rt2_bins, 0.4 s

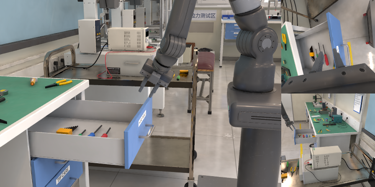R 445 128 184, 47 -32 -82, -88 -7 -47, 33. Camera 200 1349 520, 21 -94 -27, -98 -21 0

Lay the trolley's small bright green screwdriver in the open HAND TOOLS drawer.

0 146 52 137 123 138 128 172
